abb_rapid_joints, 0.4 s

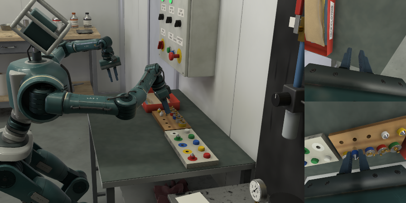R joints 84 15 -72 75 62 -94 55, 596 -53 87, 34 -1 -94, 0 100 -1, 18. L joints 118 76 -100 119 -84 93 -46, 402 333 143, 21 0 -98, -98 0 -21, 20. Torso joints 246. Base. Camera 138 -1499 679, 24 91 -34, 97 -25 1
T_ROB_R: MoveAbsJ [83.5,14.5,-71.9,74.9,62.2,-93.5,55.1], vmax, fine, tool0;
T_ROB_R: g_MoveTo 18.0;
T_ROB_L: MoveAbsJ [117.9,75.7,-100.2,119.5,-84.2,92.8,-46.4], vmax, fine, tool0;
T_ROB_L: g_MoveTo 20.3;
Set_torso [245.9];
Set_base [0.0,0.0,0.0];

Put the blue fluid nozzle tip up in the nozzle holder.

T_ROB_R: MoveAbsJ [81.3,27.1,-69.0,82.4,63.8,-93.6,49.5], vmax, fine, tool0;
T_ROB_R: g_MoveTo 15.0;
Set_base [-0.1,0.3,0.0];
